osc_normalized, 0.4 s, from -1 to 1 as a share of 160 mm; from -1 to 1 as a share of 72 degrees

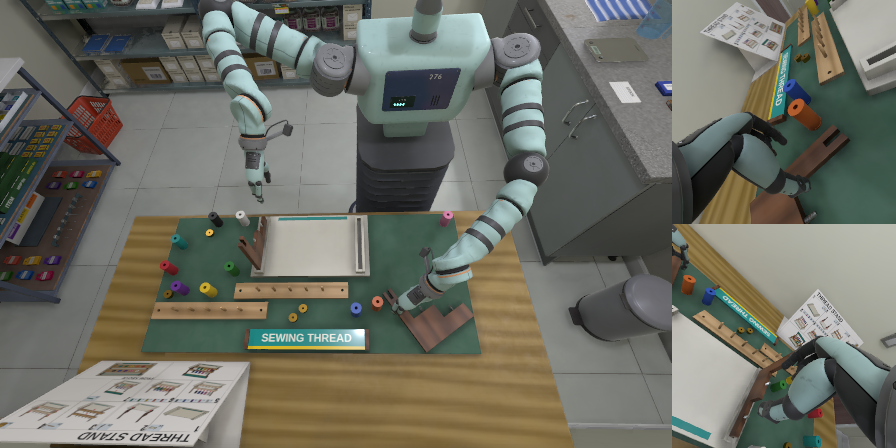R 331 -416 268, 0 0 -100, 98 -17 0, 34, tips 12 7 104, 12 71 105, 5 37 62. L 585 -52 62, -1 0 -100, -55 83 1, 34, tips 13 -8 105, 13 -71 106, 5 -37 62. Base. Camera 787 -196 913, -48 -5 -88, 0 100 -5

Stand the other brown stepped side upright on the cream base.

[0.000, 0.003, 0.001, 0.000, 0.000, 0.000, 0.16, 0.000, 0.000, 0.000, 0.000, 0.000, 0.000, 0.000, 0.000, 0.000, 0.007, -0.034, 0.003, 0.000, 0.001, -0.004, 0.18, 0.000, 0.000, 0.000, 0.000, 0.000, 0.000, 0.000, 0.000, 0.000, 0.000, 0.000, 0.000]
